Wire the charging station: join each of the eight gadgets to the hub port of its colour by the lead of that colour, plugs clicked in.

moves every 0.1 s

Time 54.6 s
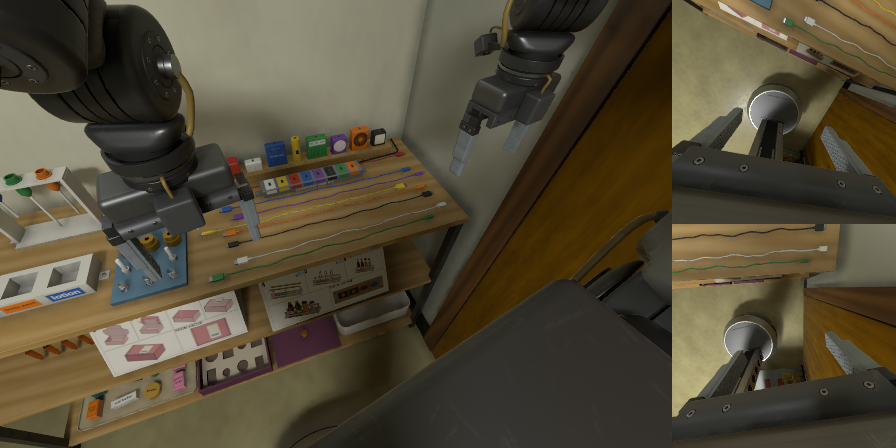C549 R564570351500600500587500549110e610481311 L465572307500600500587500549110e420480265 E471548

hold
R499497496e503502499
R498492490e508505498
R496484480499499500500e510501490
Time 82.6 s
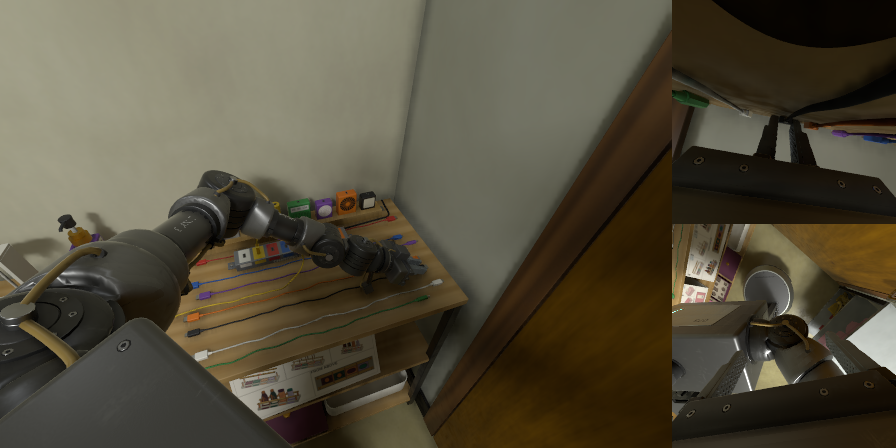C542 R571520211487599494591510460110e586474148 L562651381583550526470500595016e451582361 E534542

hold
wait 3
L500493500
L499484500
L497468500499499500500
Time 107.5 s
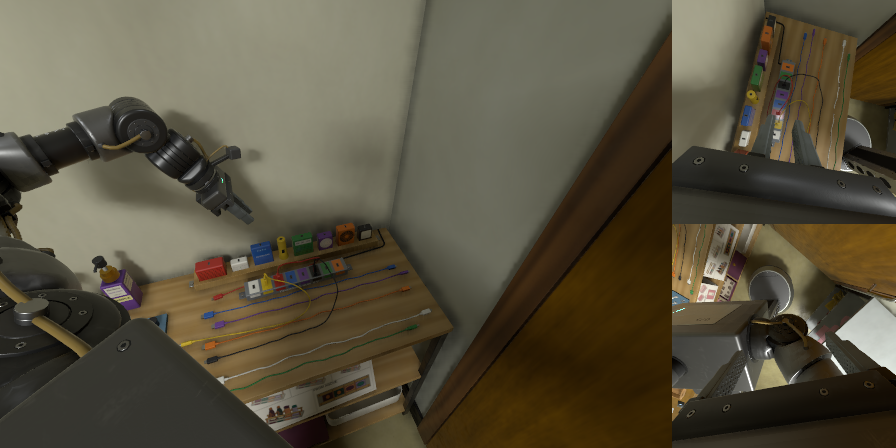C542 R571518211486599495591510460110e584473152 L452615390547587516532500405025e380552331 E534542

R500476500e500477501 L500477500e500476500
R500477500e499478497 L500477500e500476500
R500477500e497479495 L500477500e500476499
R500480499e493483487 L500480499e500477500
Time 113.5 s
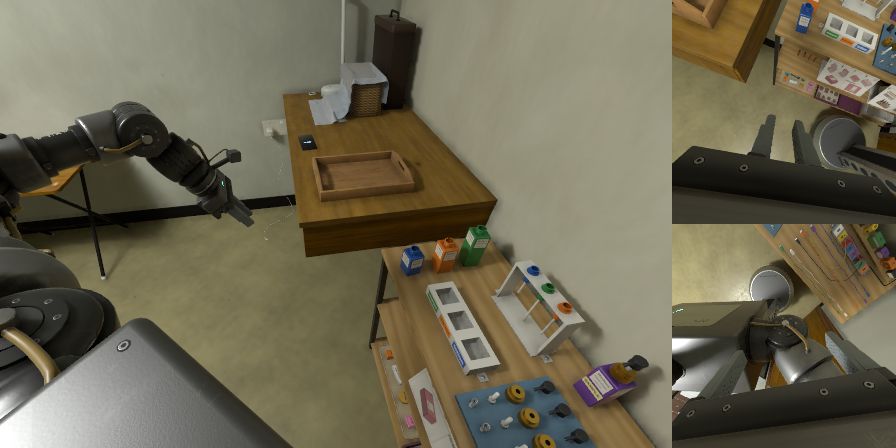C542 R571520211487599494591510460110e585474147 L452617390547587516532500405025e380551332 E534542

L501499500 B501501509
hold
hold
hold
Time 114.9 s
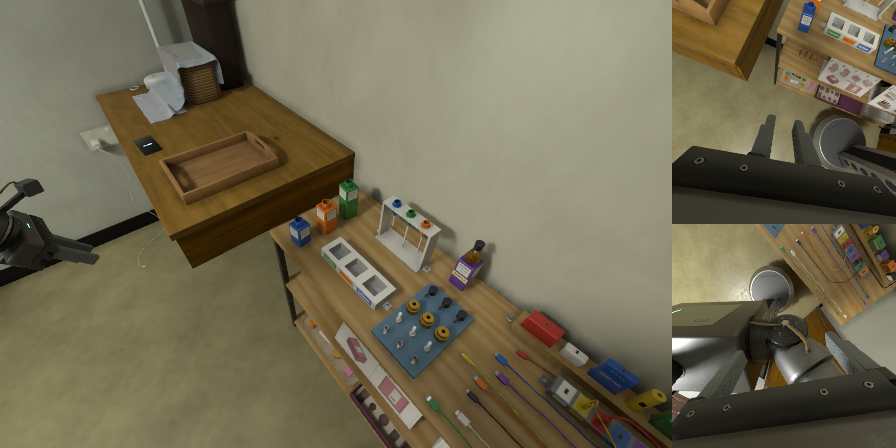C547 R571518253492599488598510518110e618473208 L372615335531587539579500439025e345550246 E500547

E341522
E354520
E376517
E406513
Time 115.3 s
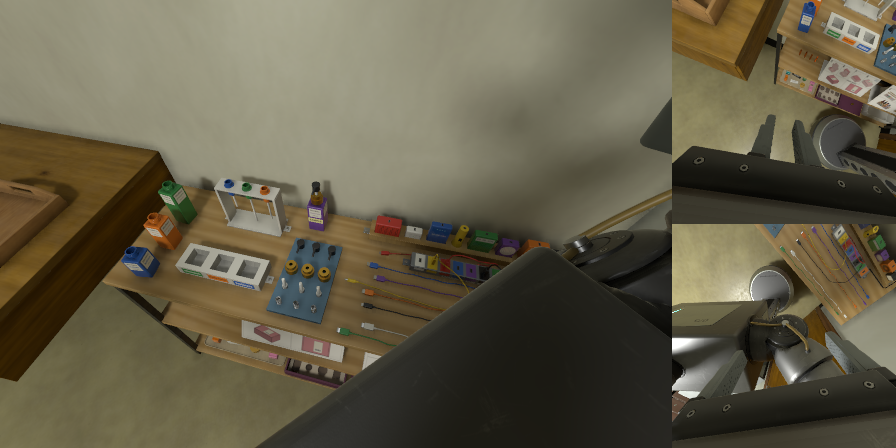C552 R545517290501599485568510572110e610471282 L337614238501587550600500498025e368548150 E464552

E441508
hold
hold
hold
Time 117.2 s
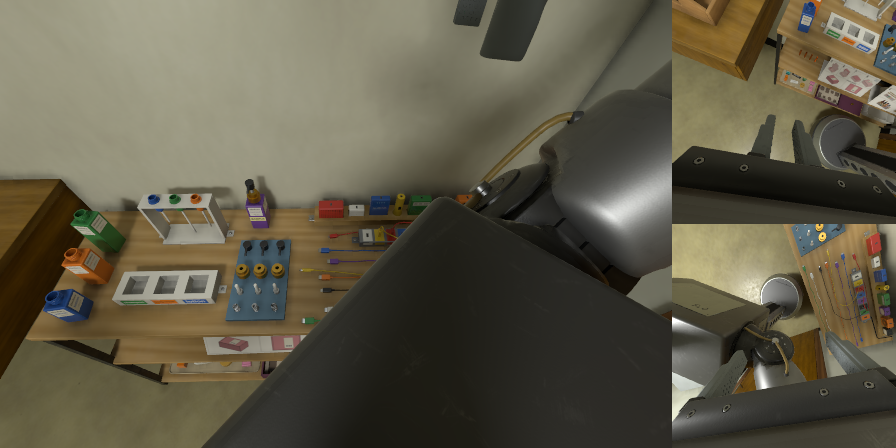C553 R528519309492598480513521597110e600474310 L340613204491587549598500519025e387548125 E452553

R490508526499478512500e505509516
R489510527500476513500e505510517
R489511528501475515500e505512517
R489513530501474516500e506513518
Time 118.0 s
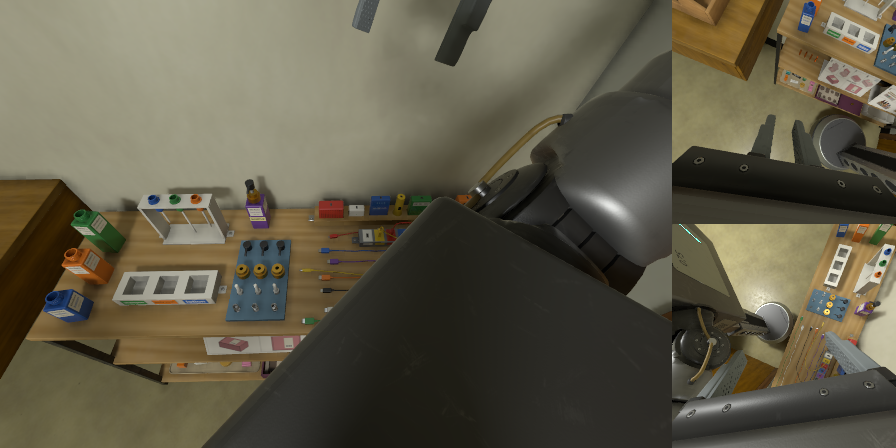C553 R519530334468590470439505579110e604484325 L340613204491587549598500519025e387548125 E452553

R487525535508473521500e506520521
R487527535510473522500e505521521
R488530535512474522500e505522521
R488533535514475522500e505524520
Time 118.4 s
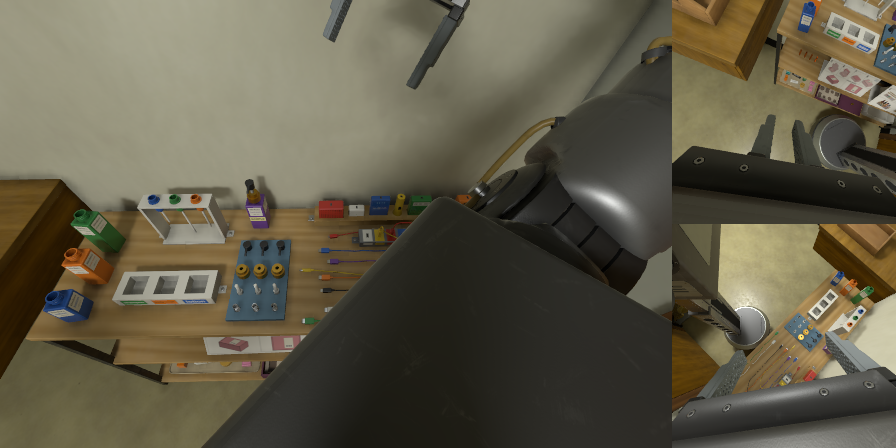C553 R514541348454582467418474551110e605493333 L340613204491587549598500519025e387548125 E452553

R488536534515477522500e504525520
R489539533517478522500e504526519
R490542532518479521500e504526519
R491544529520480520500e503526517
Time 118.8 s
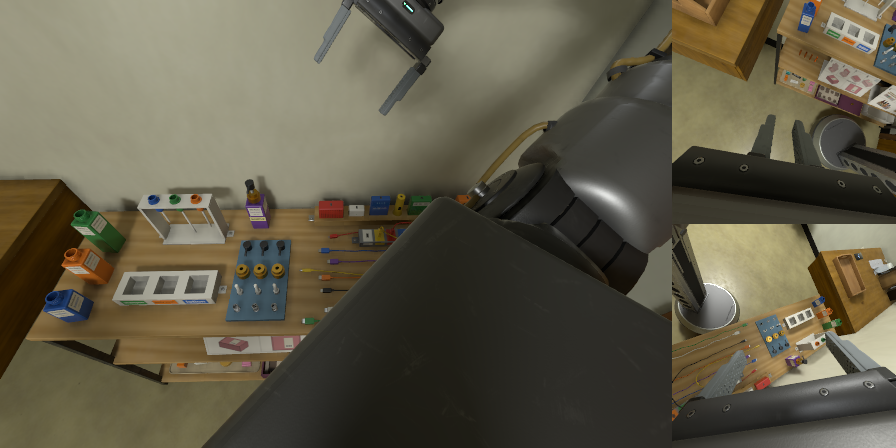C553 R509557361440574468420442515110e607503341 L340613204491587549598500519025e387548125 E452553

R492547527521481519500e502527517
R494548525522483517500e502528516
R496550523523484516500e502528514
R497552520523485514500
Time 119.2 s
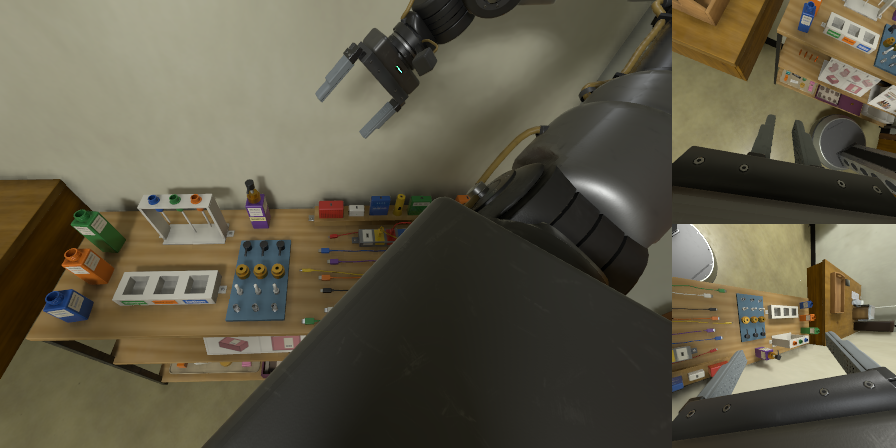C553 R507577370430567474437426477110e607514348 L340613204491587549598500519025e387547125 E452553

R498553517524486512500
R500553513524487510500
R502554510524487509500
R503553507523487507500
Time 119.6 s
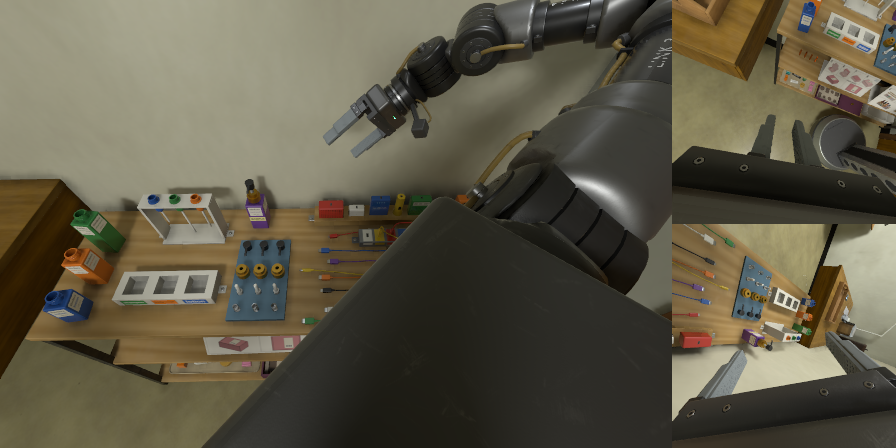C553 R507598375425564481455431443110e607524353 L340613204491587549598500519025e387548125 E452553

R505553505523488505500e498527509
R506552502523488503500e500527507
R507549499522489502500e498525506
R508548496521489501500e499522505
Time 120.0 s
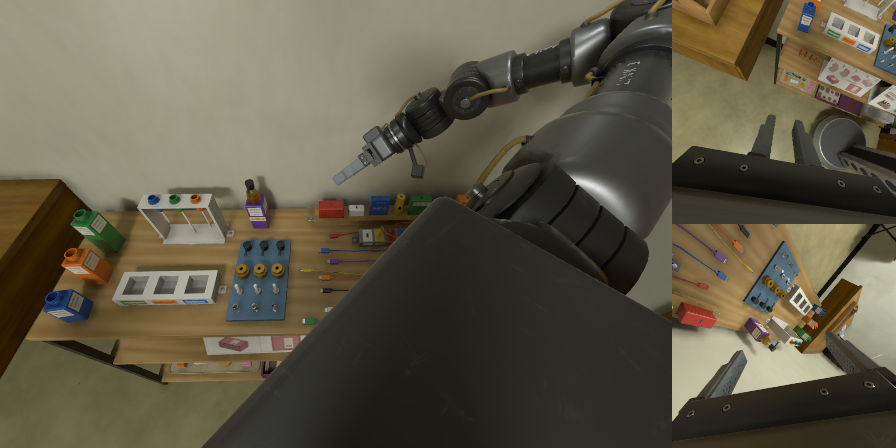C553 R509616376425565488468448421110e607535356 L340613204491587549598500519025e387548124 E452553

R509546494519489500500e498520505
R509542493518489499500e498520504
R510540492517490498500e498519503
R510537492516490497500e497518503
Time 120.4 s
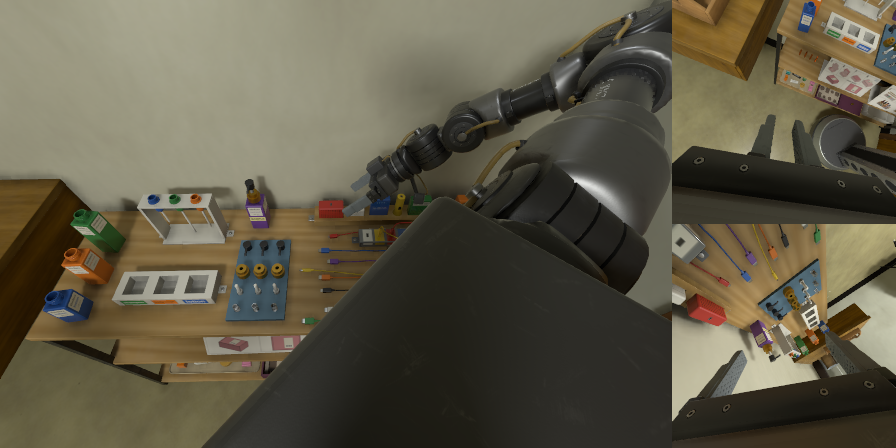C553 R513636373427568495482473405110e606543358 L340613204491587549598500519025e387548125 E452553

R511534491514491497500e498516502 Le500500501
R510530490512491497500
R509526491511492497500
R508523491510493497500
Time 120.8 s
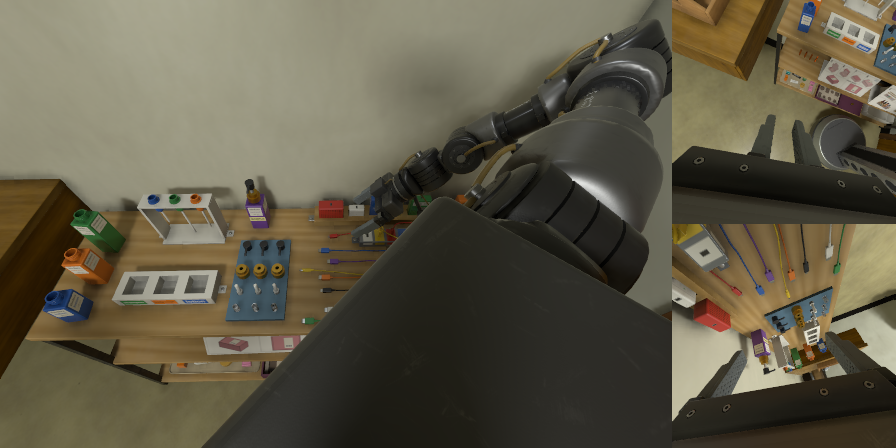C553 R517647370431572498493490401110e605549358 L340613204491587549598500519025e387548125 E452553

R507520492508494497500
R506516493506495498500
R505512495505496498500
R504509496504497499500
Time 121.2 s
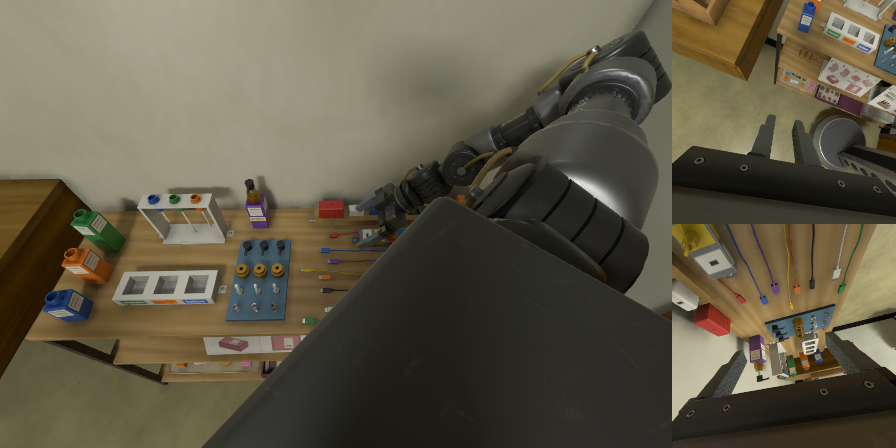C553 R519653367432574499499498400110e605553359 L340613204491587549598500519025e387548125 E452553

R502505497502498499500
R501502499
R500500500
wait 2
R498505502500500501460
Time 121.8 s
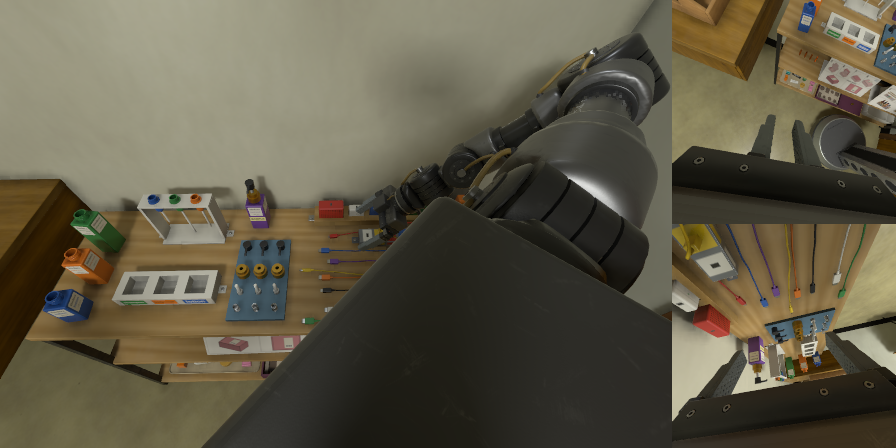C553 R519655367433574500500500400110e604553359 L340613204491587549598500519025e387548125 E452553

R496513505500502502460
R491524509501505506460
R487534514502509510460
R484543515502512514460e486555497
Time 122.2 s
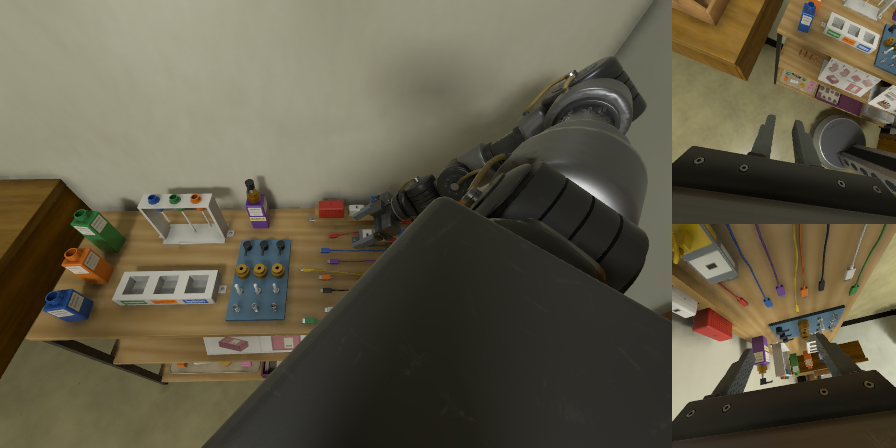C553 R516663370428569505494501400078e602564359 L340613204491587549598500519025e387548125 E452553

R483546514501513516460e482563493
R483543511502510516462
R485539508502508513500
R488531505502505508500
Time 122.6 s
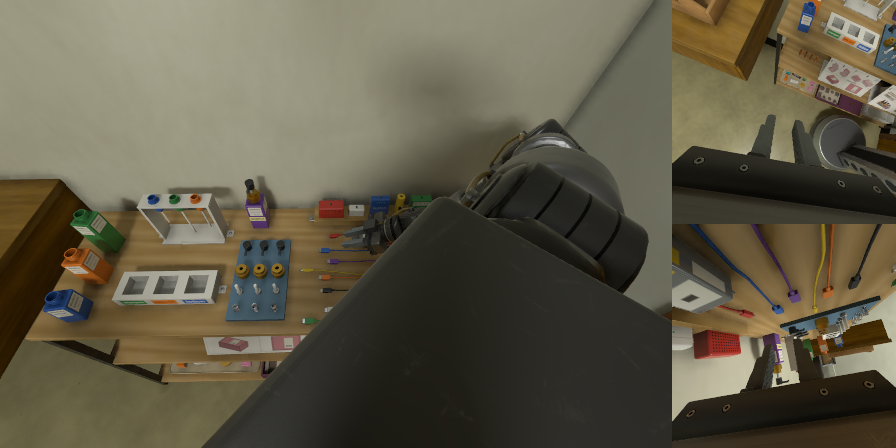C553 R509680375417553516481500402025e595587355 L340613204491587549598500519025e387548124 E452553

R491525503
R494518501
R496511501
R498505501
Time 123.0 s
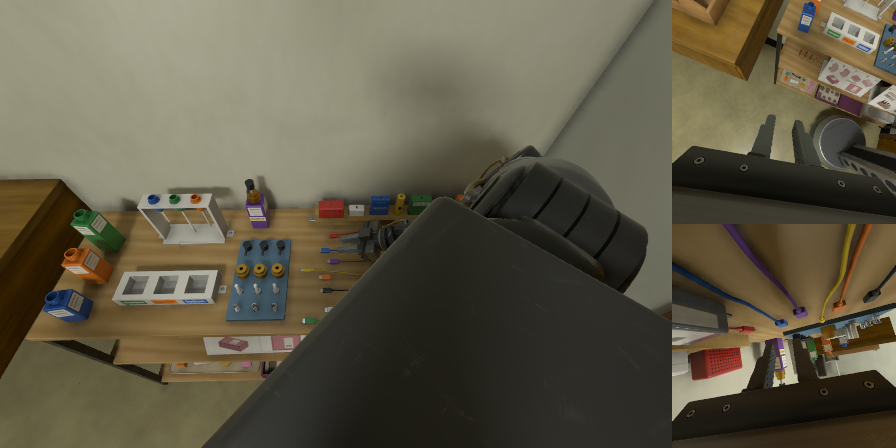C553 R507688375415550518479500402025e591596352 L340613204491587549598500519025e387548125 E452553

hold
hold
hold
hold
R495503501500500500504
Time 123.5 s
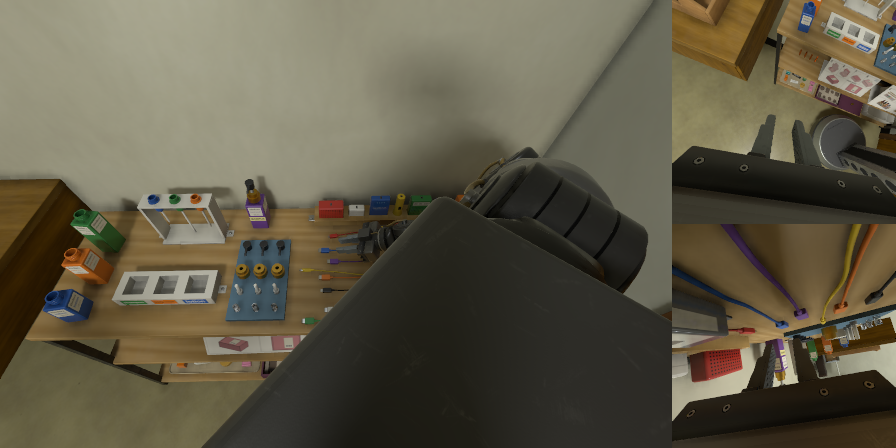C553 R506688376416550519478500402025e591597352 L340613204491587549598500519025e387548125 E452553

R488507503500499500500
R481511504
R478513505500499500500
R480514504500499500500
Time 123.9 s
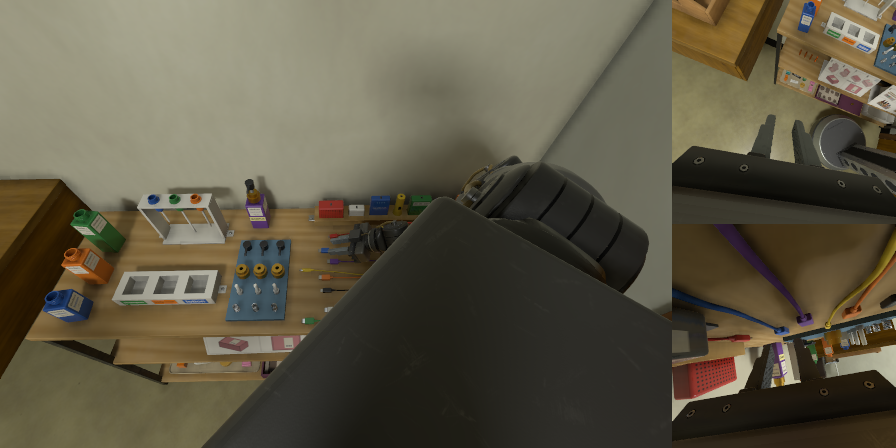C553 R499693377415550517480500402029e586601352 L340613204491587549598500519025e387548125 E452553

R485513503
R491510502
R496507501
R498503501
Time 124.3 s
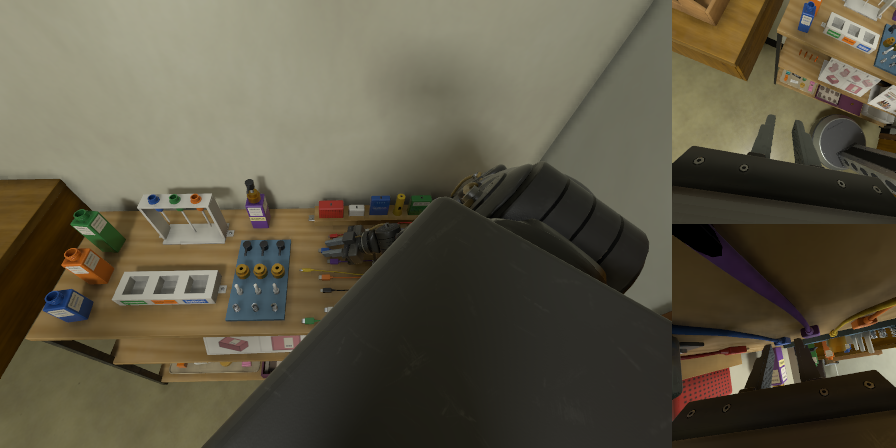C553 R496697378415550517480500402029e581606351 L340613204491587549598500519025e387548125 E452553

hold
hold
hold
R501501500
R501502500
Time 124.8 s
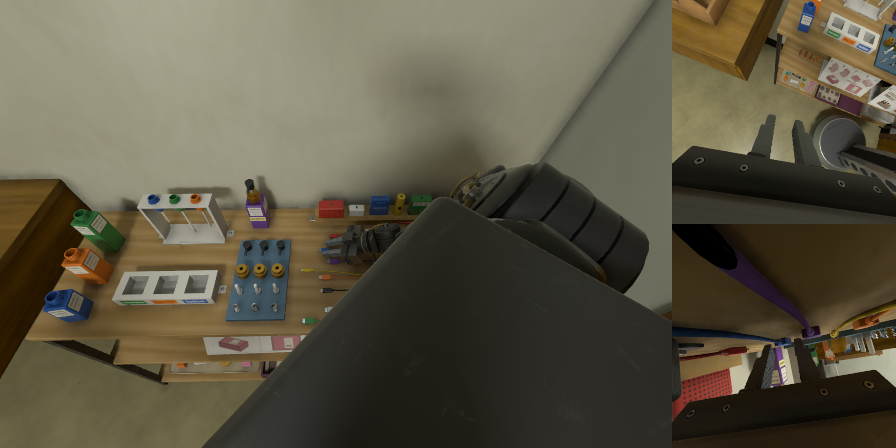C553 R495697378415550517480500402029e581606351 L340613204491587549598500519025e387548125 E452553

R500503500
R500503500
R500503500
R500500500
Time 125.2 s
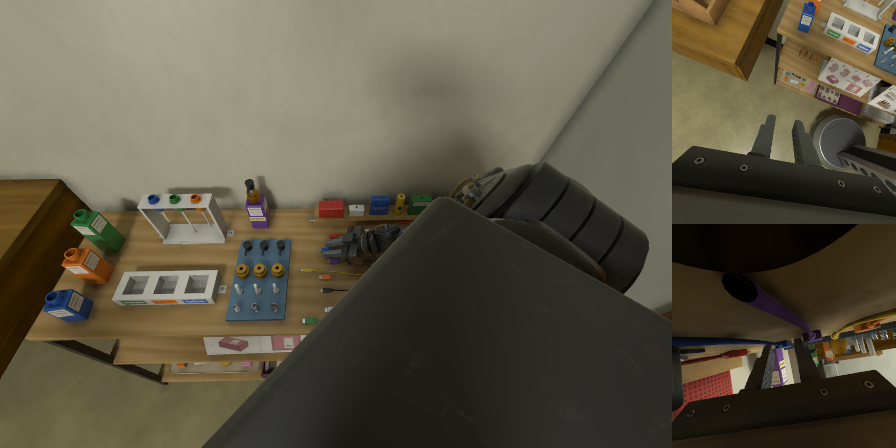C553 R495698378415550517480500402029e580607350 L340613204491587549598500519025e387548125 E452553

hold
hold
hold
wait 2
R500500500500500500471
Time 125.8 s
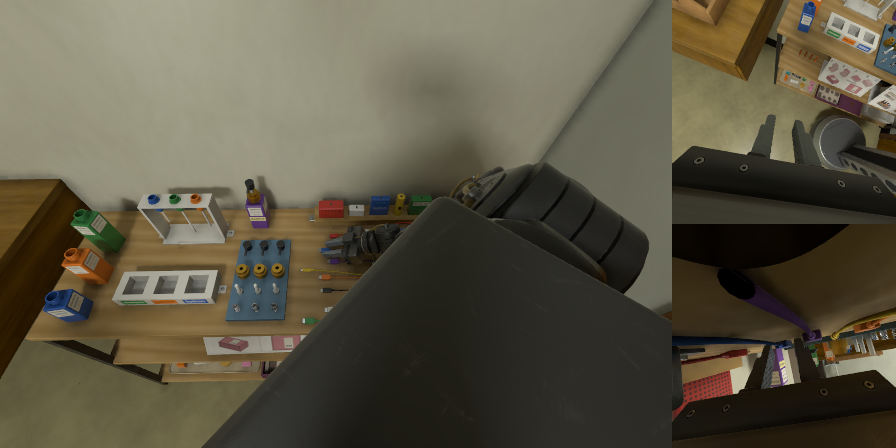C553 R495698378415550517480500402029e581607350 L340613204491587549598500519025e387548125 E452553

hold
hold
hold
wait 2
R500492499
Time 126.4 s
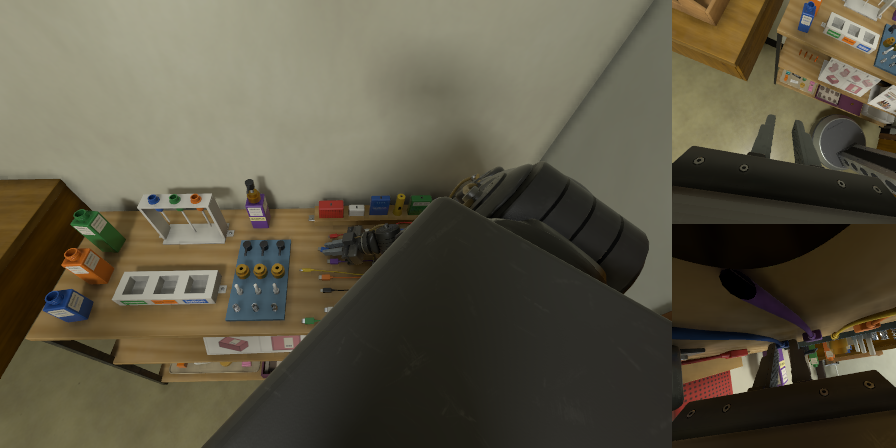C553 R495698378415550517480500402016e581607350 L340613204491587549598500519025e387548125 E452553

R502483499
R504468500499501499500
R506457499495502498500
R508450499482509498500
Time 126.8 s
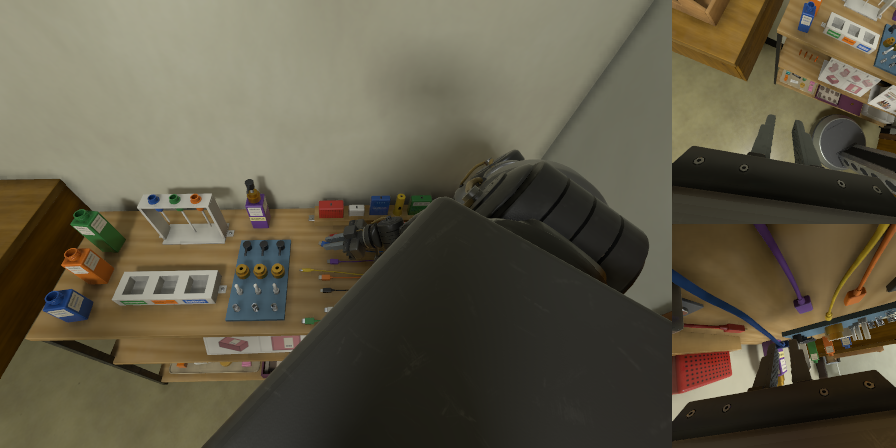C553 R497687378416552517478498402016e587597354 L340613204491587549598500519025e387548124 E452553

R511451499470517498500
R514456500463523499500
R518462501461525499500
R523468503461527499500
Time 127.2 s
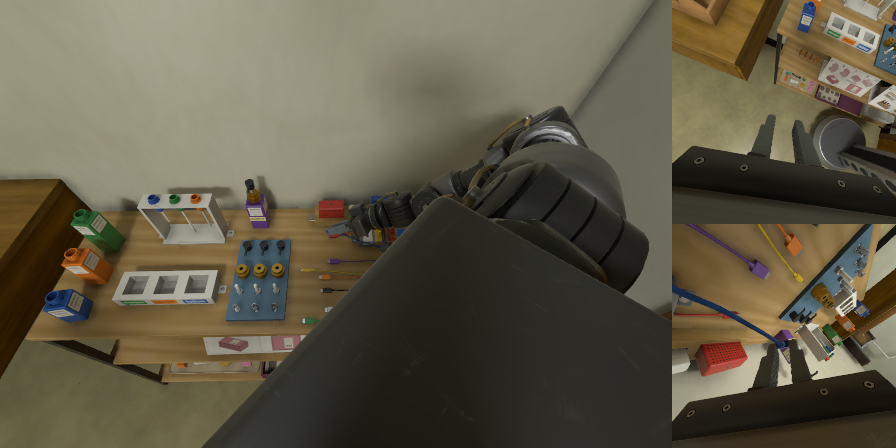C553 R502669378422561514453457423016e596578359 L340613204491587549598500519025e387548125 E452553

R527472504462528499500
R532477505462529499500
R535483506463530499500
R537489508464531498500
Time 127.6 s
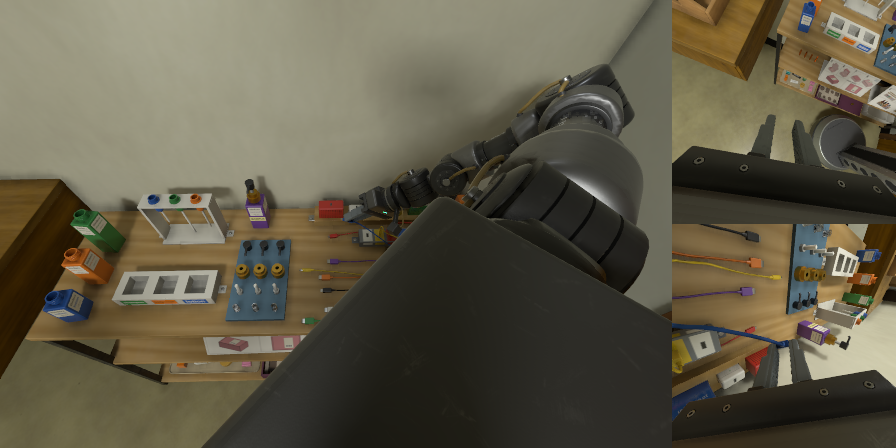C553 R514659380428568510431431477016e602562359 L340613204491587549598500519025e387548125 E452553

R539494508465532497500
R540499508466533496500
R541502508467533496500
R541506508468534496500
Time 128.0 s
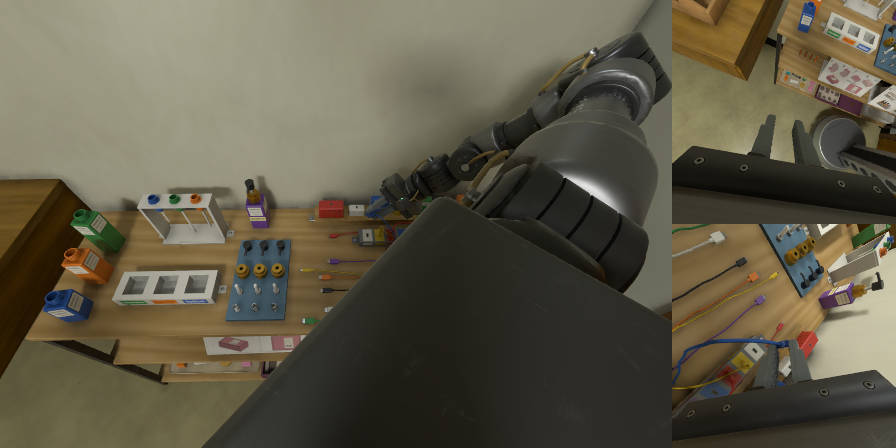C553 R530658383435576507432439541016e605552359 L340613204491587549598500519025e387548125 E452553

R540508508468535496500
R539511508469536495500
R539514508470536494500
R537520508472536494500
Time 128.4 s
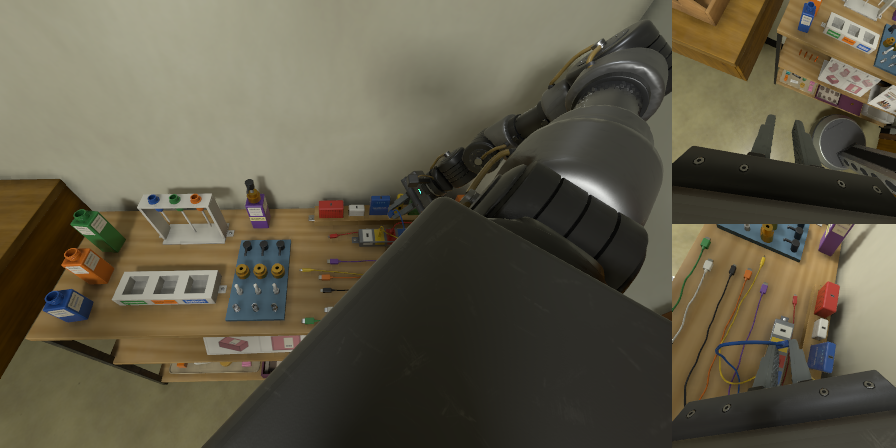C553 R546662386443582503462470588016e605549358 L340613204491587549598500519025e387548125 E452553

R535526507474534494500
R528533506481525495500
R521538504489515496500
R512537502495507497500
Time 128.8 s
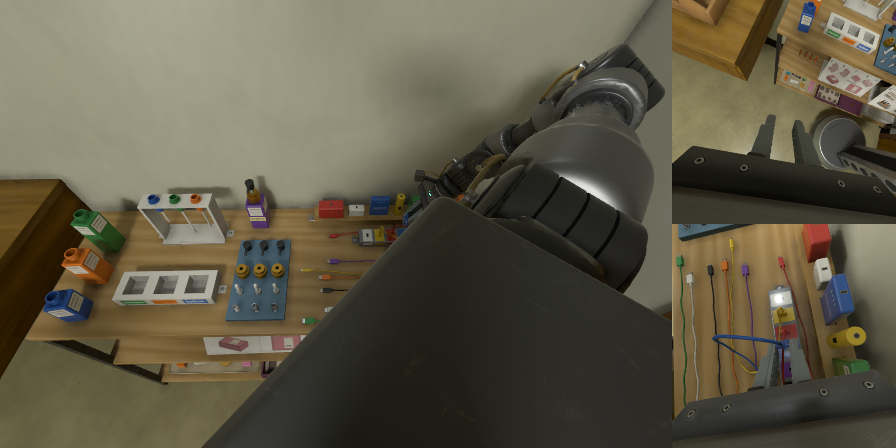C553 R558674389449586499496499600016e604558358 L340613204491587549598500519025e387548125 E452553

R506531501
R501522500
R499514500
R499507500
